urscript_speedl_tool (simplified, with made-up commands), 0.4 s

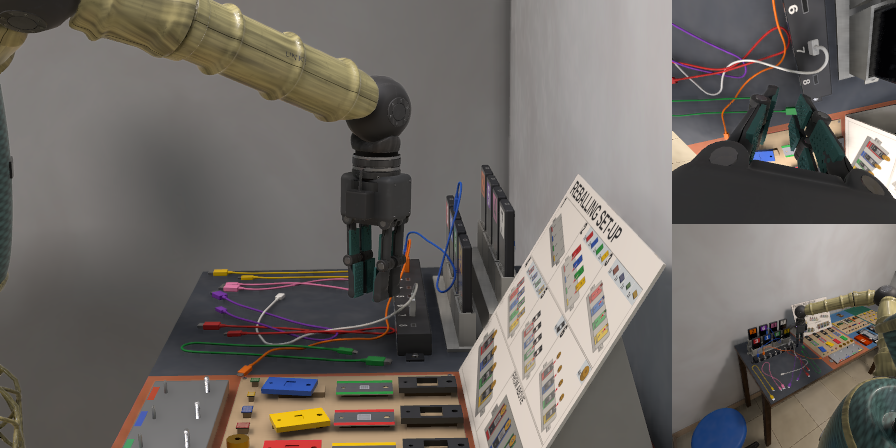R 39 425 1430, -4 100 -4, 83 1 -56, 26. Base. Camera 521, -1 23 97, 100 3 0

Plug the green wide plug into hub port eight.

speedl(in_tool([-0.018, 0.020, 0.006, -0.08, -0.27, -0.69]), a=5)
rq_move(196)
set_base([0.000, 0.000, 0.000])
